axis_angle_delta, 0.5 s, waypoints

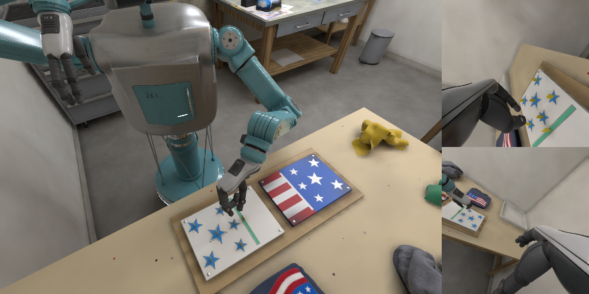R 359 -130 353, 0 0 -100, 100 0 0, 96, tips 15 -12 123, 21 106 124, 4 106 125. L 587 189 98, 45 6 -89, -44 88 -17, 4, tips 15 -33 124, 16 -60 126, 6 -44 74. Camera 826 137 615, -66 6 -75, 12 99 -2

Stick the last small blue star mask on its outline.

right position: 0.0 0.0 0.0; thumb: 0.0 0.0 0.0
left position: -2.8 2.2 4.6; gripper: 2.2; thumb: 0.0 1.2 0.0; index: 0.0 -1.2 0.0; middle: 0.0 0.0 0.0
